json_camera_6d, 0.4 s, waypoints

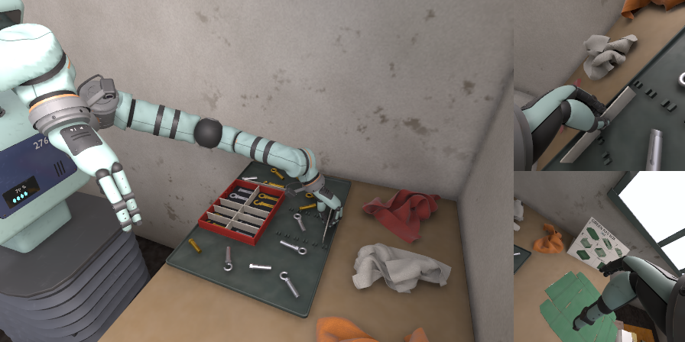R -192 44 409, 4 83 55, 68 38 -62, 81, tips 13 -10 103, 18 89 104, 3 90 105. L 206 148 867, 5 83 56, -91 -20 37, 0, tips 13 -34 105, 20 -46 105, 5 -45 106. Camera 1439, -4 -83 -56
{"right": {"position": [-0.192, 0.044, 0.409], "rotation": [0.728, -0.407, 0.552, 0.684, 0.379, -0.623], "gripper": 0.081, "thumb": [0.013, -0.010, 0.103], "index": [0.018, 0.089, 0.104], "middle": [0.003, 0.090, 0.105]}, "left": {"position": [0.206, 0.148, 0.867], "rotation": [-0.415, 0.521, -0.746, -0.909, -0.197, 0.368], "gripper": 0.000, "thumb": [0.013, -0.034, 0.105], "index": [0.020, -0.046, 0.105], "middle": [0.005, -0.045, 0.106]}}

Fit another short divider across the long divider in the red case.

{"right": {"position": [-0.192, 0.044, 0.409], "rotation": [0.728, -0.407, 0.552, 0.684, 0.379, -0.623], "gripper": 0.081, "thumb": [0.013, -0.010, 0.103], "index": [0.018, 0.089, 0.104], "middle": [0.003, 0.090, 0.105]}, "left": {"position": [0.182, 0.108, 0.857], "rotation": [-0.552, 0.488, -0.676, -0.833, -0.286, 0.475], "gripper": 0.000, "thumb": [0.013, -0.040, 0.103], "index": [0.019, -0.043, 0.104], "middle": [0.005, -0.041, 0.104]}}
